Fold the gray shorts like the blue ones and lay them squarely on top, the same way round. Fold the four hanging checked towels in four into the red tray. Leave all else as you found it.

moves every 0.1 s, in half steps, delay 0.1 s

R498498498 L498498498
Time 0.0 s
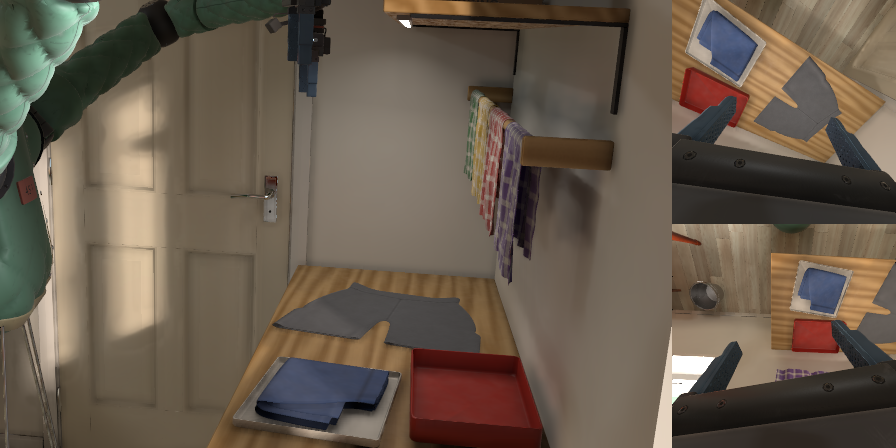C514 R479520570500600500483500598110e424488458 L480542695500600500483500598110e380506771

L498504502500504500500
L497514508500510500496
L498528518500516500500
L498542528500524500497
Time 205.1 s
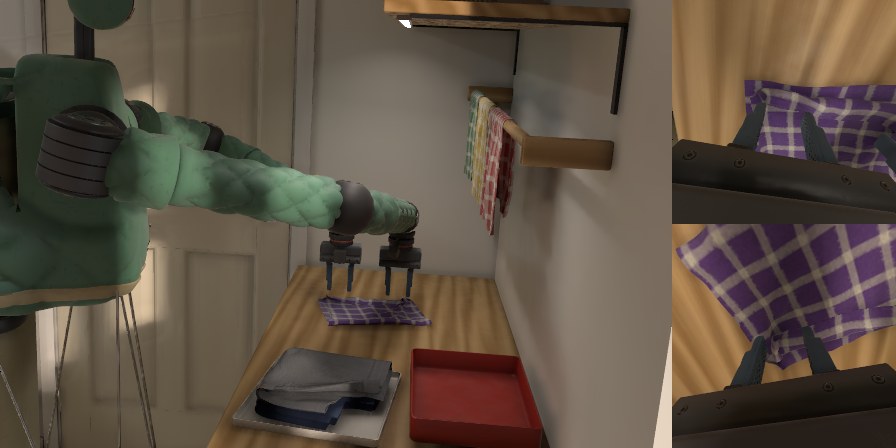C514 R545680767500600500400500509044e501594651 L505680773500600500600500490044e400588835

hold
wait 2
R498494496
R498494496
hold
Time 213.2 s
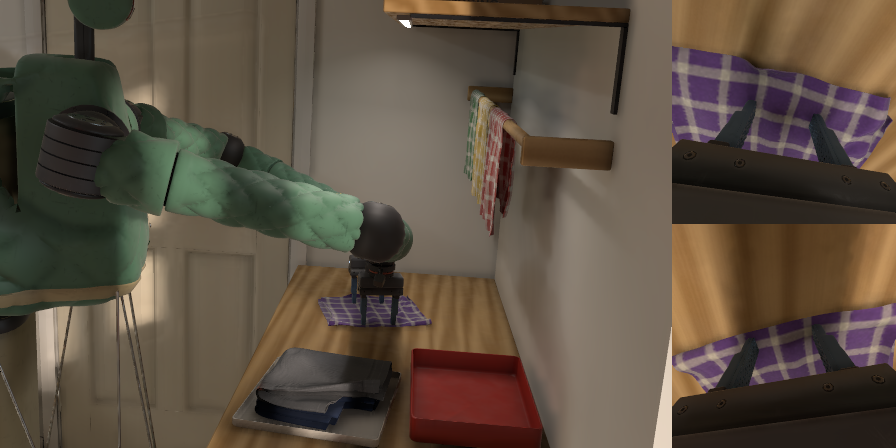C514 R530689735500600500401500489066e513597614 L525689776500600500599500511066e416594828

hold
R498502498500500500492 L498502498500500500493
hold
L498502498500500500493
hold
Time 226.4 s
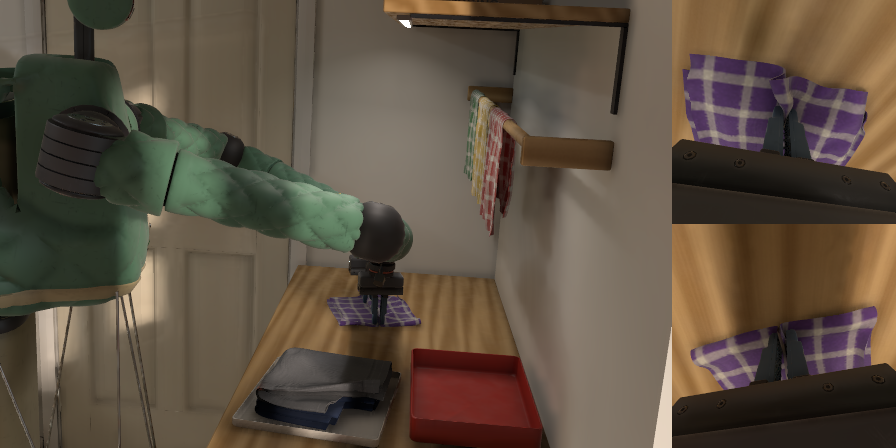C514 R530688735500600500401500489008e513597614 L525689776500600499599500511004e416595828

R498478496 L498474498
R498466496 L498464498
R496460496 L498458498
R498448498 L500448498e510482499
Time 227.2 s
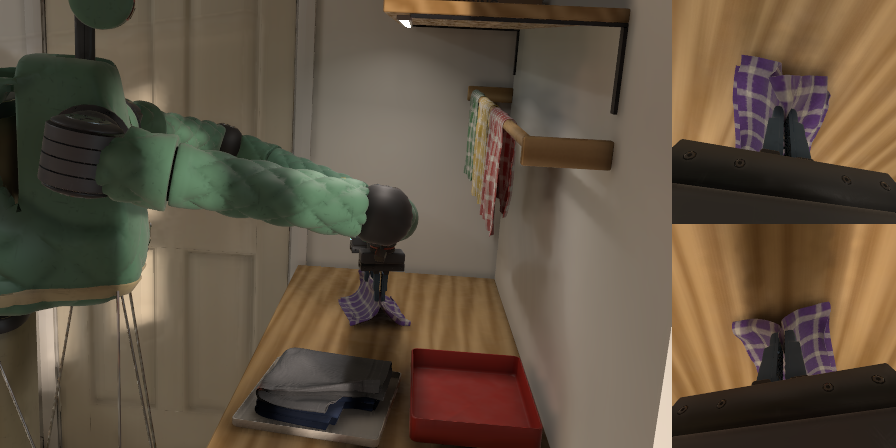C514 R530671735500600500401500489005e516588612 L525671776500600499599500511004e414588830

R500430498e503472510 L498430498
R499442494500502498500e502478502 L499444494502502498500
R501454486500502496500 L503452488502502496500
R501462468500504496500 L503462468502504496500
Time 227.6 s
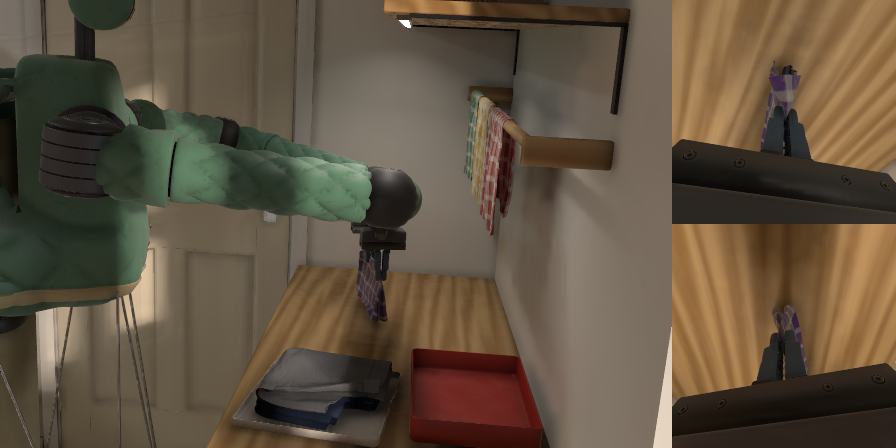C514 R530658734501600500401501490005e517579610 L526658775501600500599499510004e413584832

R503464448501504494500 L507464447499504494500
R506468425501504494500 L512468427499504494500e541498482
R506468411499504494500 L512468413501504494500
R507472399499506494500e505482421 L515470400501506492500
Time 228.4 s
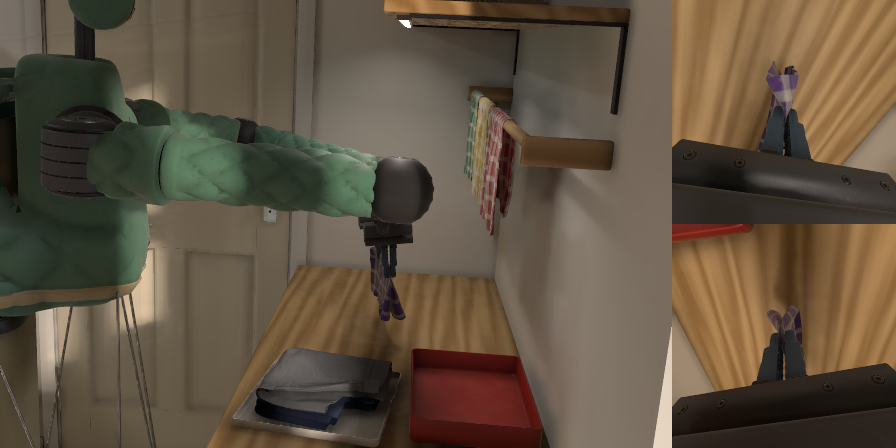C514 R533647700511599500401511496005e520569578 L531647742510599500599490504004e428583825

R509492401499504492500e489494417 L518490402501506492500
R510494405499504490500e485496421 L518494404499504490500e564514454
R510496407499506490500e483498423 L516498408499504488500e558516455
R510494409499506490500e482492427 L518492410499504486500
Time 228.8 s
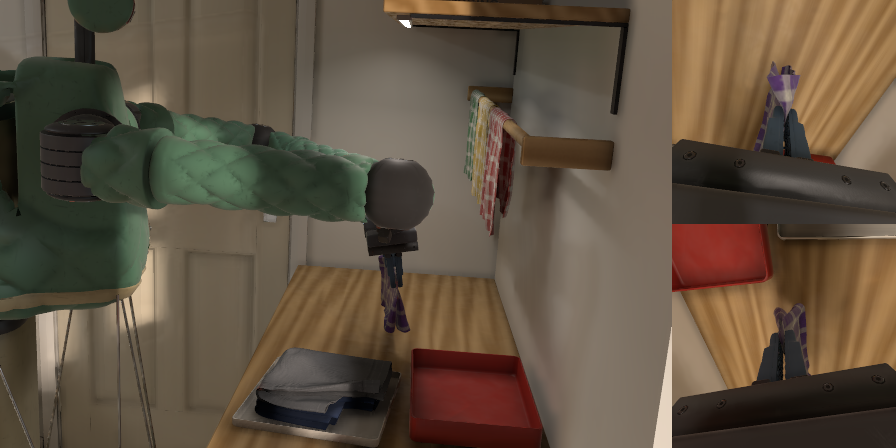C514 R535646680517598500402517499005e517567558 L535646721517599500599483500004e441586816

R510502407499504488500 L516500406499504488500
R512496405499504488500 L518496404499504488500e561518442
R514494404499504488500 L520494404501504488500e561506440
R514498404499504488500 L520498406501504486500
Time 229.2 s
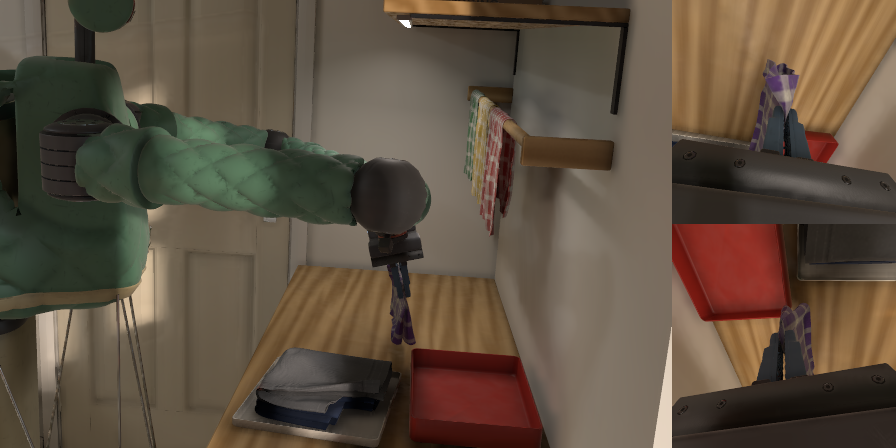C514 R538645660525597499403525503005e512564541 L540646702525597499597475498004e451588807

R514500408499504488500 L520500410499504486500
R516496412499504488500 L520496412499504488500
R517496414499504488500 L523496414499504488500
R519498416499504488500 L523498418499504488500
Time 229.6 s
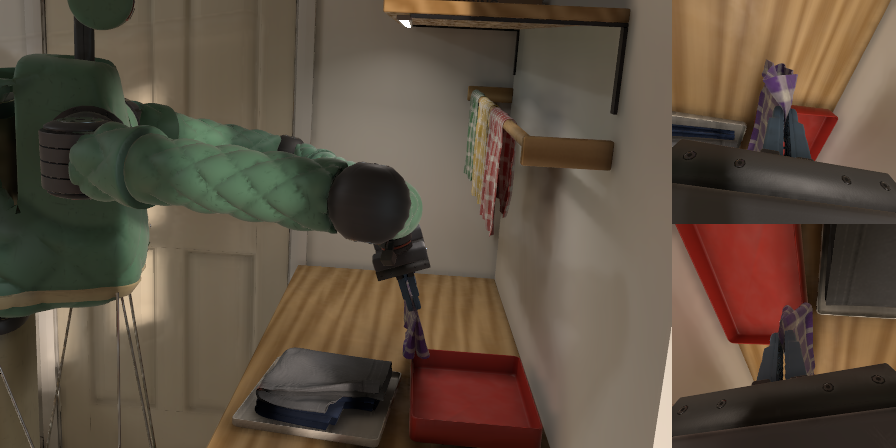C514 R542646641534594498406534505005e504563524 L544646683533594498594466495004e462590796

R519498420499504486500e465500443 L525498420499504486500
R522498428499504486500e468500451 L526498427501504486500e541508442
R524496434499504488500e470502456 L528498433499504486500
R527500437499502486500e473508462 L533498437499504486500
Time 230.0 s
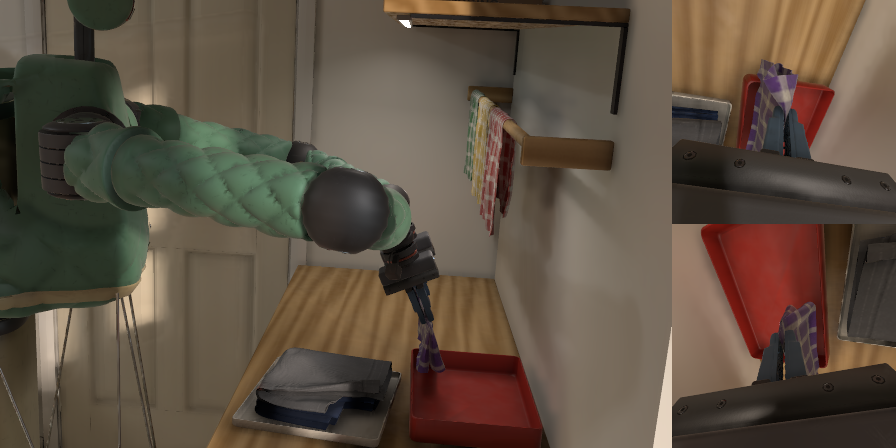C514 R547646625542591497410542508005e495563510 L550646666542591496590458492004e471592783

R531502443499502484500e475508466 L535502443499502486500
R537504445497500484500 L539504444499500484500
R542508448497500484500 L542508448499500484500
R544510450499500484500 L544510450499500484500
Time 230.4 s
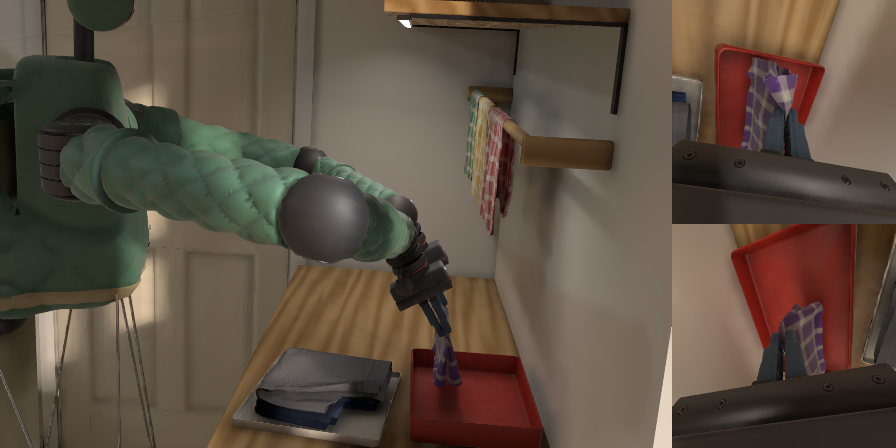C514 R554647612551586495415552507005e488564501 L558647653551586495585449492004e478595773

R546514452499500484500 L546514454499500484500
R548514456499500484500 L547514458499500484500
R545512464499500486500e495508494 L543512464497500484500
R536508473499500490500 L532508475497500488500e513512461
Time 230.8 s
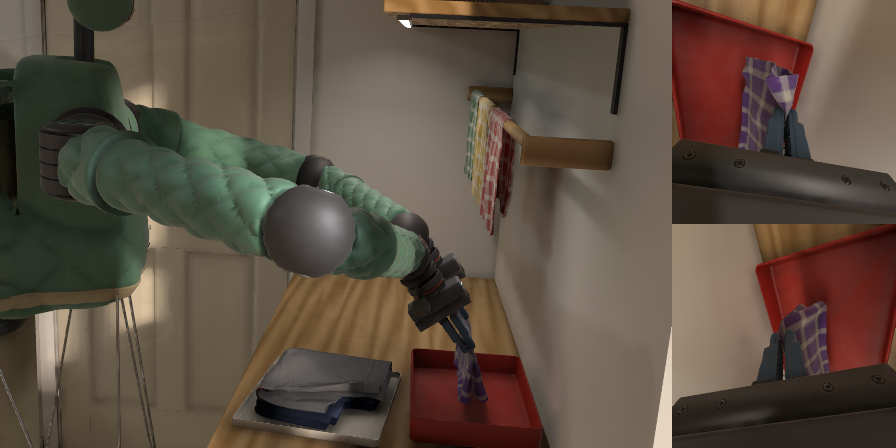C514 R565651602561579494421561507005e484567495 L569651643560580495580440492004e482598762

R525504484499500492500 L523504484499500492500
R509500493 L511498493
L500500498500500498500
R498494502
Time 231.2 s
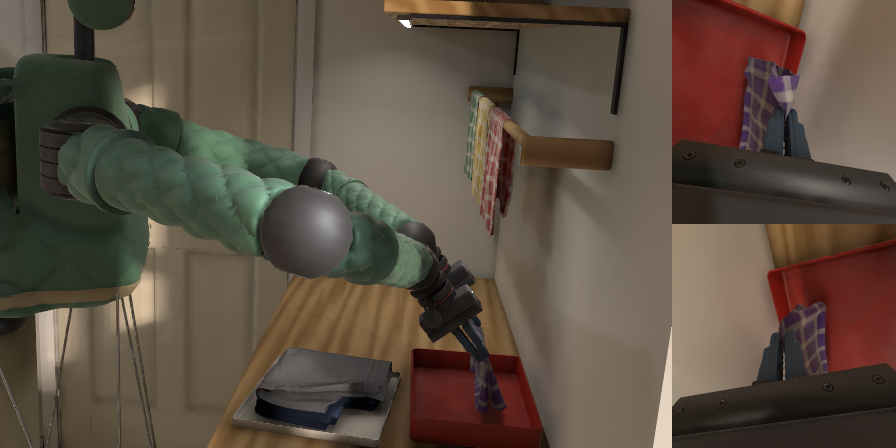C514 R569652599564577494424564507005e483567494 L573652640563577494577436493004e484599757

hold
hold
hold
R496498504 L496496502
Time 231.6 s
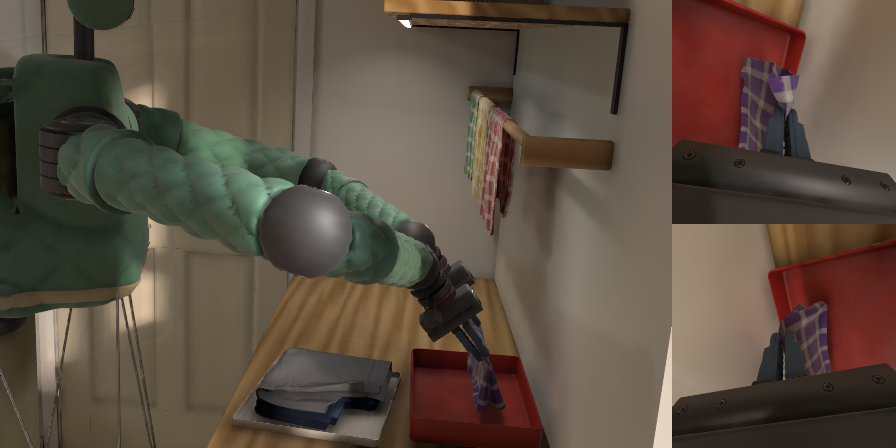C514 R569652599564577494424564507005e483567494 L573652640564577494577436493004e484599757

R497498506 L497496506
R497498506
hold
R498496502
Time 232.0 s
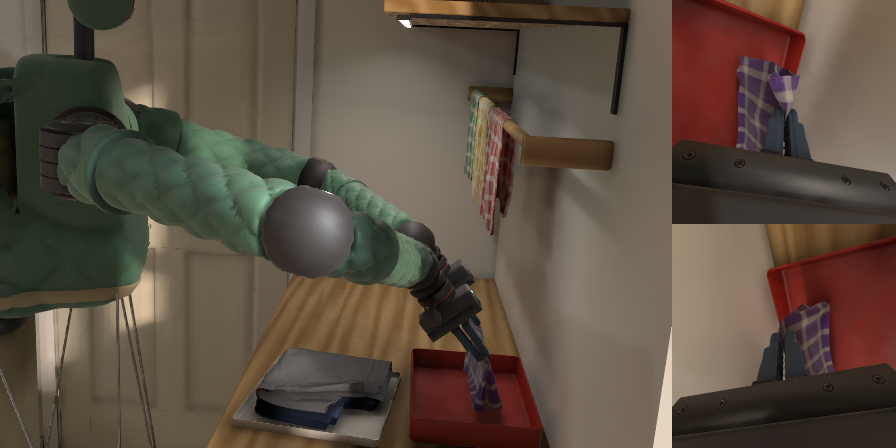C514 R569652599564577494424564507005e483567495 L573652641564577494577436493004e484599758

hold
hold
hold
hold
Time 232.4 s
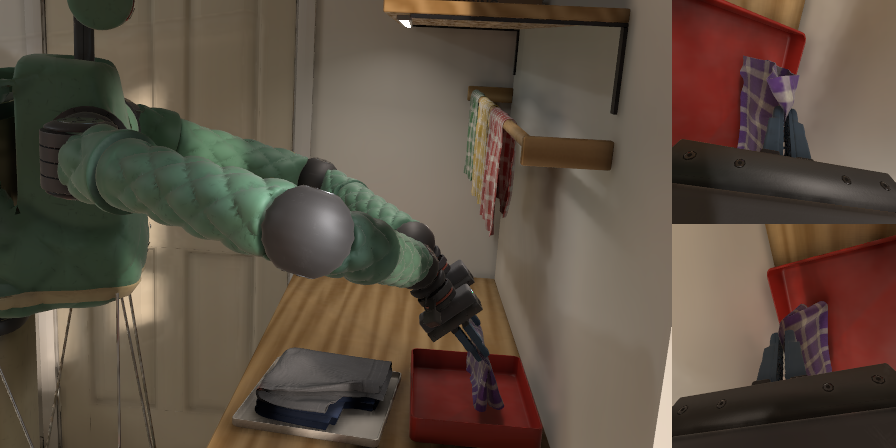C514 R569652599564577494424564507005e483567495 L573652640564577494577436493004e484599758

hold
hold
hold
hold
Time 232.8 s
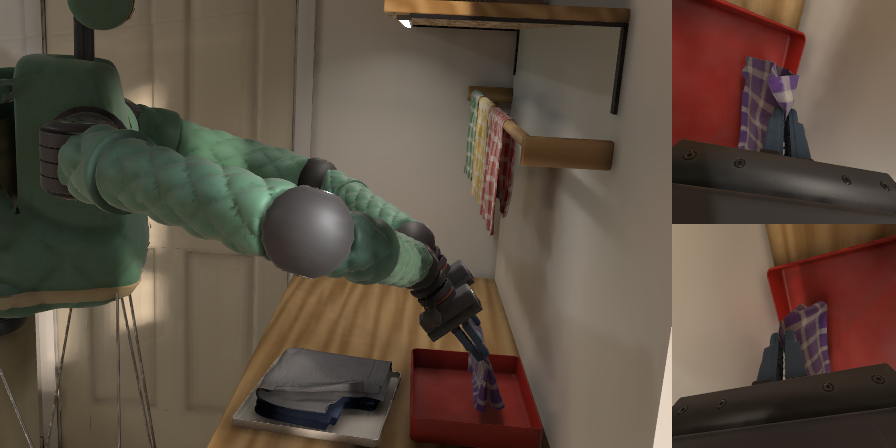C514 R569652599564577494424564507005e483567495 L573652641564577494577436493004e484599758

hold
hold
hold
hold
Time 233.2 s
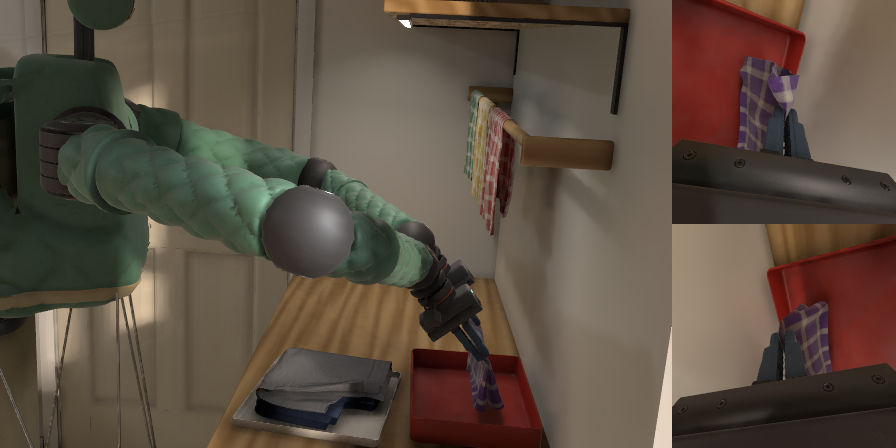C514 R569652599564577494424564507005e483567495 L573652640564577494577436493004e484599758

hold
hold
hold
hold
R510498501500500496500 L510500501500500496500
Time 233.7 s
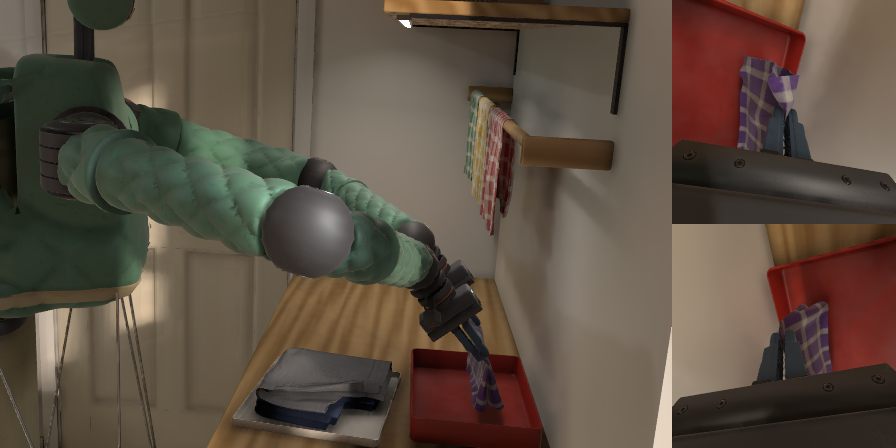C514 R569652599564577494424564507005e483567495 L573652640564577494577436493004e484599758

R524502500499500494500 L524502498499500494500
R540506497499500492500 L540506497499500492500
R550508496499500488500 L550508498499500488500
R550510496499500486500 L550512498499500486500
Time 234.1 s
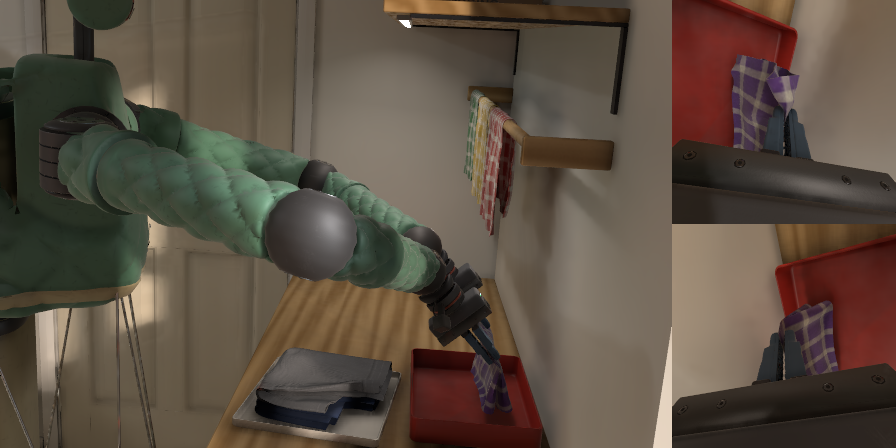C514 R576654599567574494427568507005e484568496 L580654640567574494574433493004e484600756

R544512498499500486500 L544512498499500486500
R532514499499500488500 L532512499499500488500
R520516500499500492500 L520516500499500492500
R510520499 L510520499e502514480
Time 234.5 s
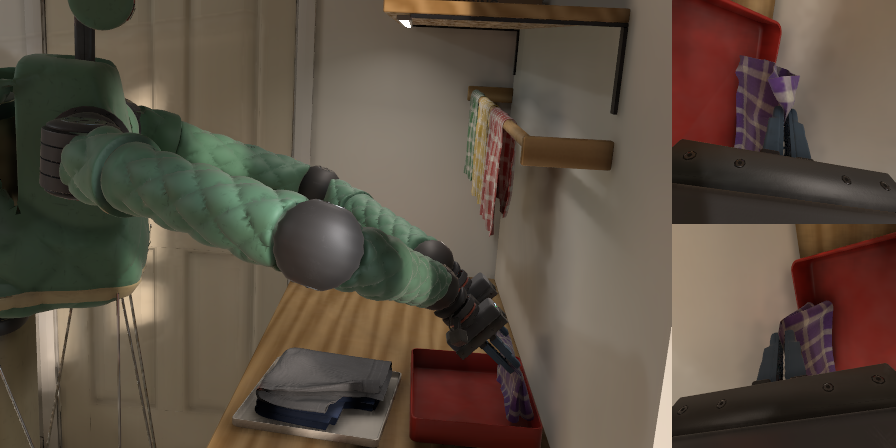C514 R585657598573568494433574506005e487572499 L589657639573568493568427493004e485604752

R506520499 L506520501e504510480
R500518502500500502500 L500518502
R492516503500500504500 L492518501500500504500
R478516504501500506500e509504511 L478516502501500508500
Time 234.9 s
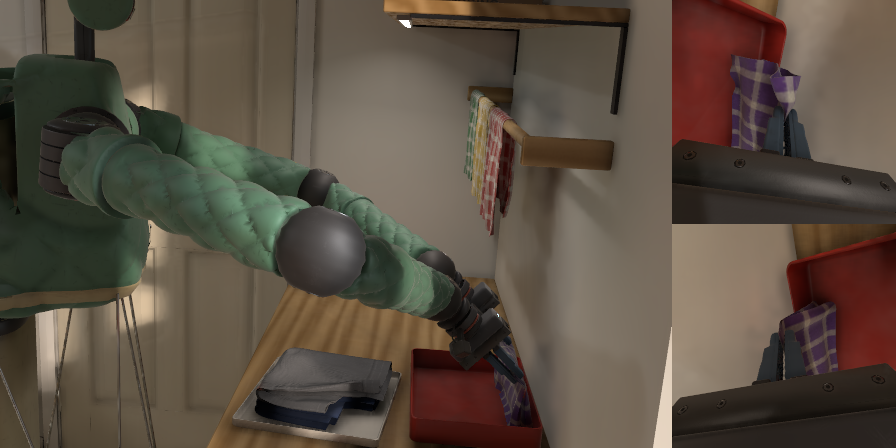C514 R586662598573568493432573506005e487575500 L590662639573568493567426493004e485605751

R466516503501500510500 L466512505501500508500
R460514505501500510500 L460514505501500510500
R458516506501500510500 L458518506501500512500
R458522506501500512500 L460522505501500512500
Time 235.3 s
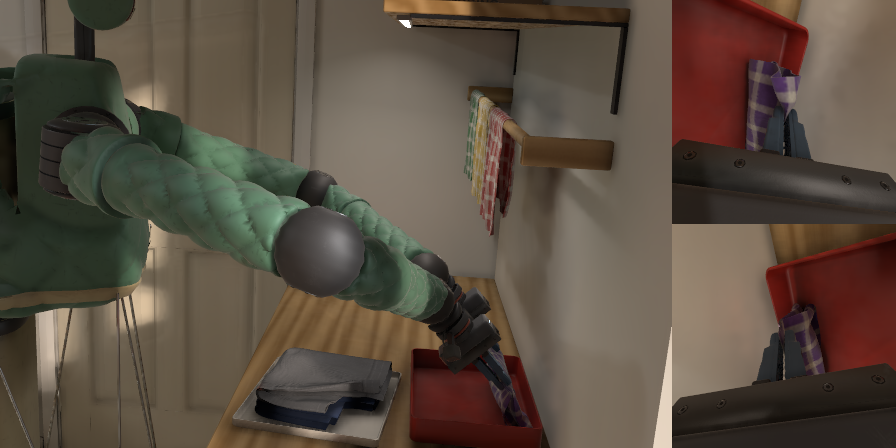C514 R580666599569572494428569507005e487575500 L583666639568573494572431493004e484607752

R460528503499500514500 L460528505501500512500
R460532503499500514500 L458532504501500514500
R460530505501500514500 L458532504501500514500
R460530505501500514500e507510509 L460530503501500512500
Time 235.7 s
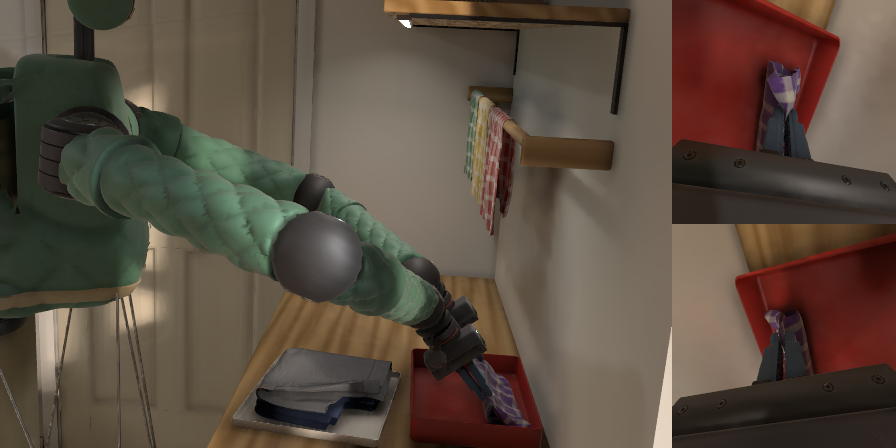C514 R572673599561579494422562507005e486576499 L575673640561579494579439492004e482609754

R458530506501500512500e507510509 L460530505501500512500
R460528503501500510500e507510509 L462530505501500512500
R462530503501500512500 L462530505501500512500e497512494
R464526503501500512500 L464526503501500510500e497510494
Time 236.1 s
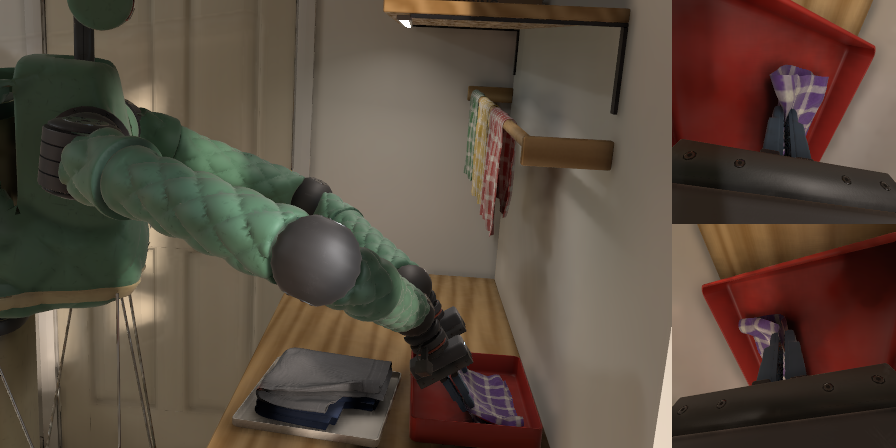C514 R564680600554584495417555508005e486578499 L567680641554584495584446492004e480612755

R468520505501500510500 L470518505501500510500
R474514504501500506500 L474516504
R480508504500500504500 L480510504500500504500
R486504501 L486504503
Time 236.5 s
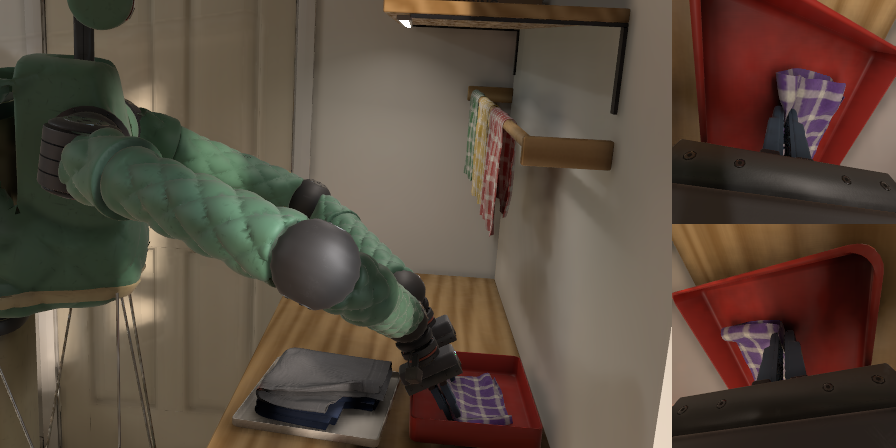C514 R558684601549587496413549508004e486579499 L562685642549587495586450492004e479613756

R492500501500500502500 L490500503500500502500
R496498502 L494498501
hold
hold
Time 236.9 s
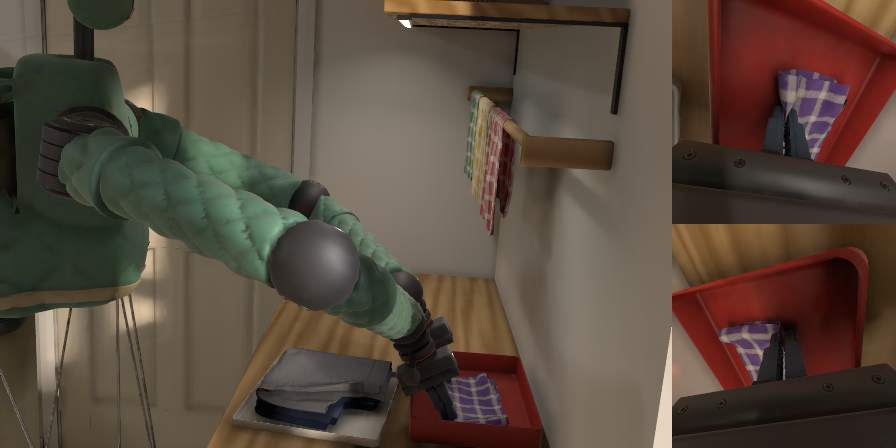C514 R557685601548588496413548508005e486579499 L560685642548587496587452491004e479614756

hold
R498494500500500500513 L500494502498500500514
R498492500500500500516 L500492502498500500517
R498488500 L496488502500500500500
R494484503 L494484501
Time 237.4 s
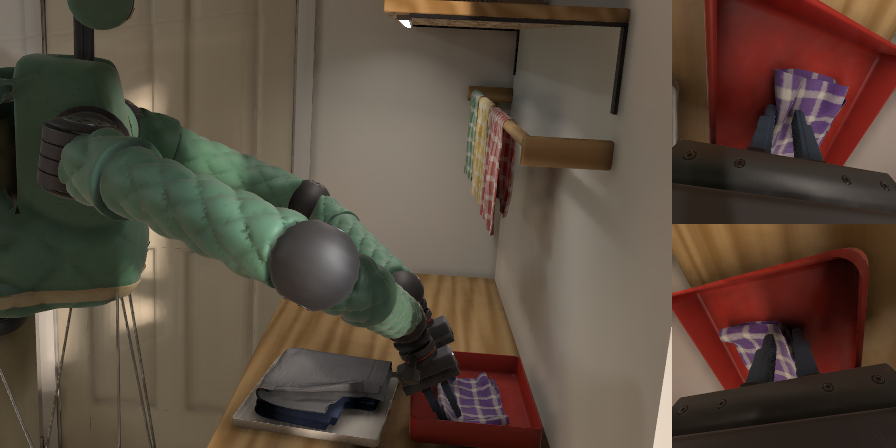C514 R557685601548588496413548508021e486579499 L561685642548588495587452492021e479614756

R488476503 L490476501
R484470501 L484470501
R478462502 L478462504
R474458504500500500504 L474458504500500500504
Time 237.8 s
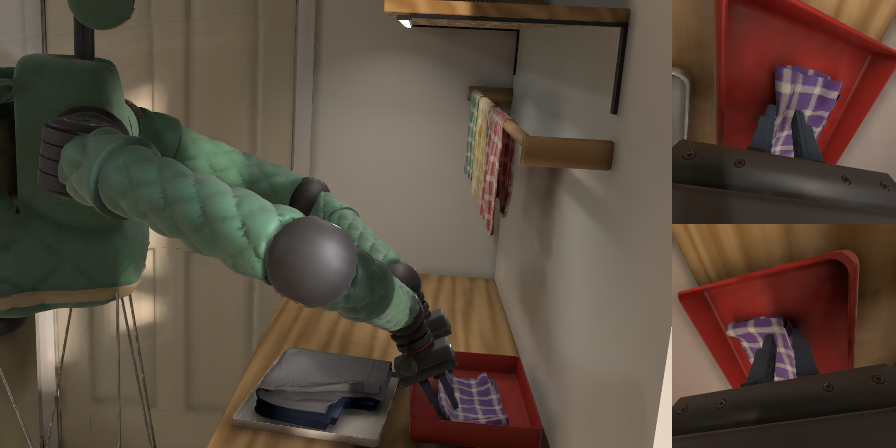C514 R555680601548588496413548508021e485578498 L558680642548588495587452492021e479612758

R476460504 L476460504
R480462506498500502509 L481462508500500502508
R478454506498500504500e504478502 L479454512500500504500e505476510
R477442510500500504506e502474500 L477442518501500506506
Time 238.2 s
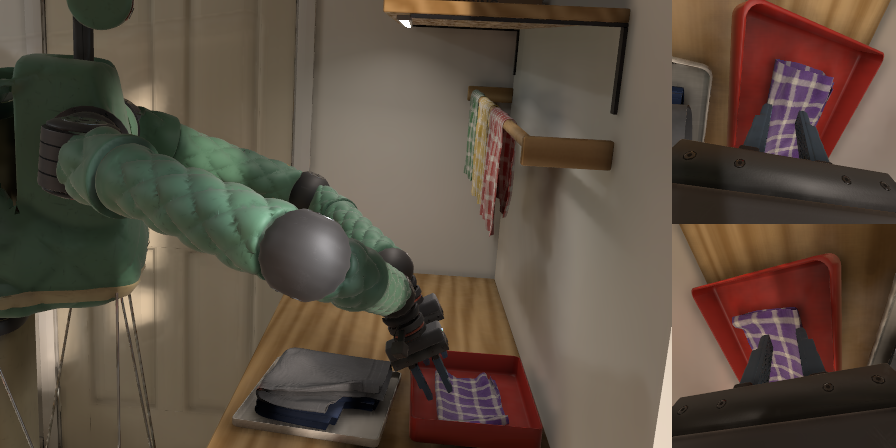C514 R550672601547588496412547508030e483575495 L554672643547588495588452492030e479609761

R479434514501500506500e502476500 L478434522501500506500
R481430516501500506504e504472502 L484430527501500506504
R490428521500500502500 L493428535500500502500
R496432526500500498503 L499432538500500498503
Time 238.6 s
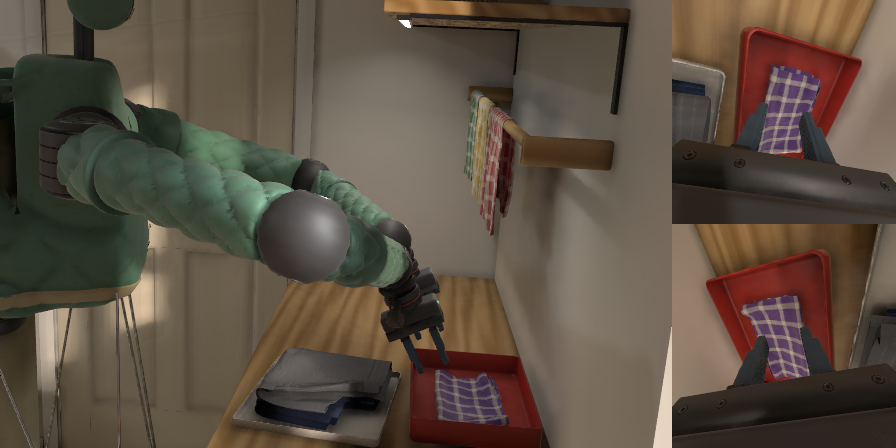C514 R547658604544590496411544508039e482568494 L551658648544590496589456491040e479602766

R503440532500500496500 L502440544500500496500
R503446532 L502446544
R500456528500500498500 L503458540500500498500
R500470520500500498500 L500468528500500498500
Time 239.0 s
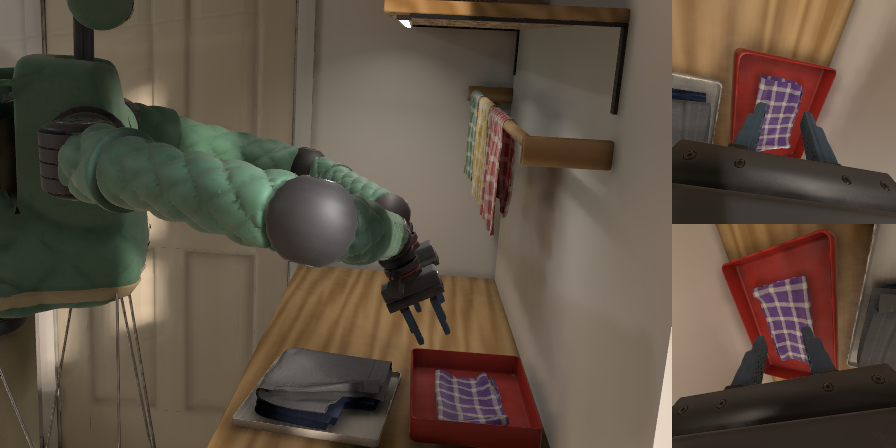C514 R548646610546589496412546508042e484564496 L552647657546589495588454492043e477595774

R499484510 L497484514
L498492504
hold
hold
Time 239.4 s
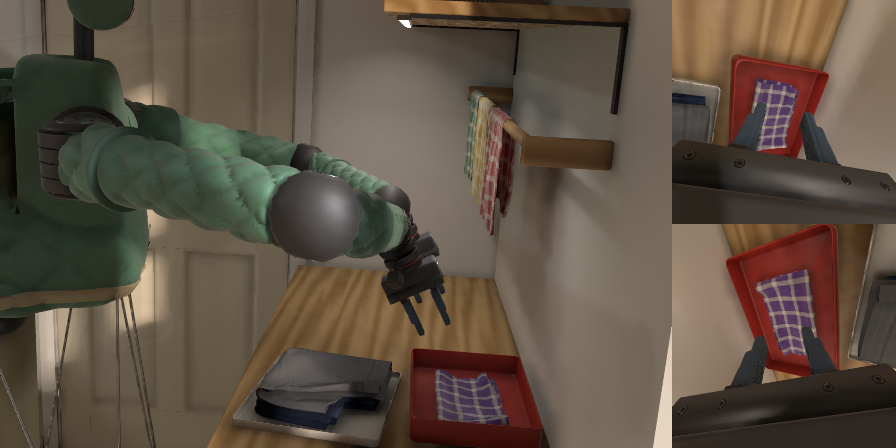C514 R548644612547588496412547508042e485563497 L552644659546588495588453491043e475593777

R499480508499500494500 L499482508499500494500
R499460514497500490503e511488511 L499462514499500490500
R500436520497500484500e513478515 L500436522499500484500e492474523
R500422524498500478500e514474517 L500420526498500478500e488468529
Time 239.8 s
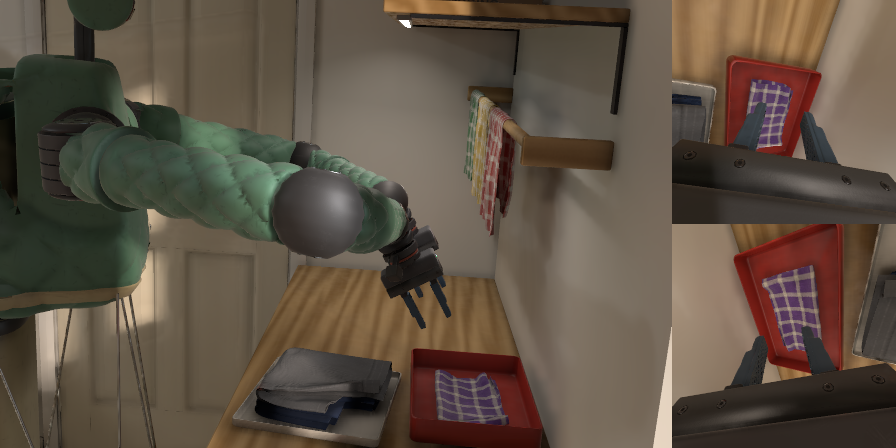C514 R548639613551586495414551508044e486561498 L552639661551586495586449492043e474592779

R500410526498500474500e514476519 L501410530498500474500
R502404528498500474500e516474523 L501406530498500474503
R504398528498500472500e516470525 L505398532498500472500
R502402528498500472500e516468525 L505400532498500472500
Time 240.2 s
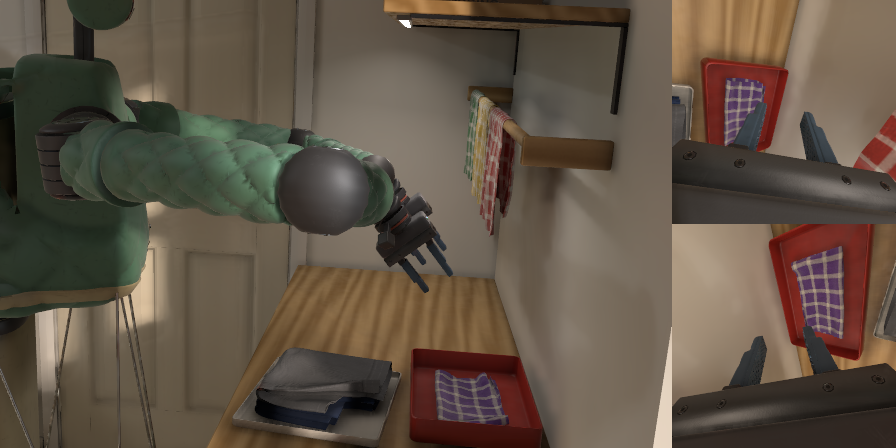C514 R549620619566575494425566507045e488555500 L553620667566575494575434493043e471584787

R502402528498500474500e516470527 L505402532498500474500
R505398530498500472500e519470530 L505398532498500472500
R505400530497500470500e519472530 L502400528495500470500
R504400528497500468500e517468531 L505400530495500470500
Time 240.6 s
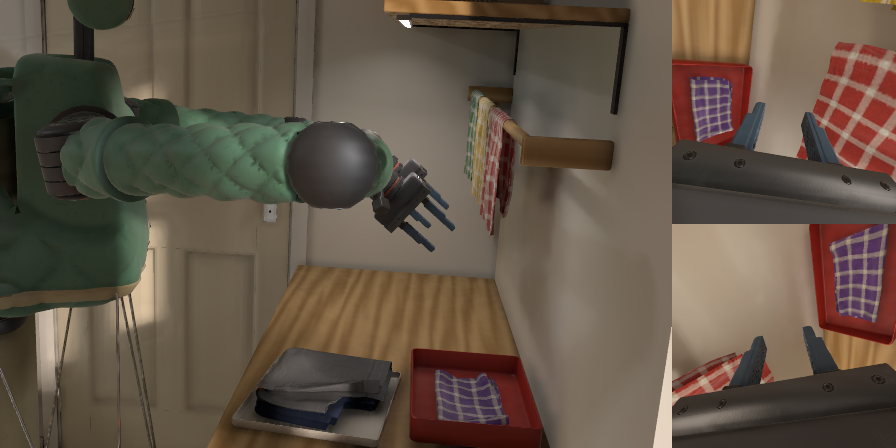C514 R550600624579561493440579505045e490547504 L554600673579561492560420494046e467577794

R504400526497500468500e515468529 L504402528497500468500
R504400526497500466500e515468531 L504400528497500466500
R504400528497500464500 L504400528497500464500
R504398528497500464500 L507400530497500464500
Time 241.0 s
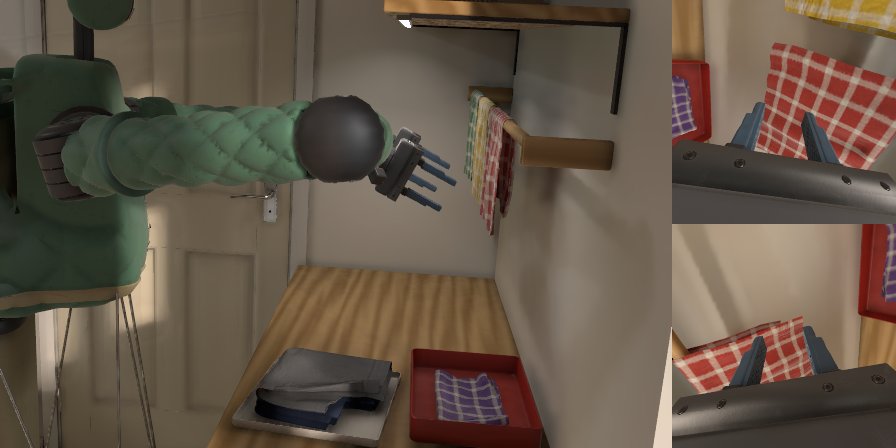C514 R552579630591540492460591504045e492540509 L556579679591541491540409496046e462572800

R504402528495500464500e515468533 L504400528497500464500
R506400526497502464500e515468533 L504402526497500464500
R504408524497500466500e513474531 L504410524497500466500
R502418520497500470500e508472527 L504418522497500470500
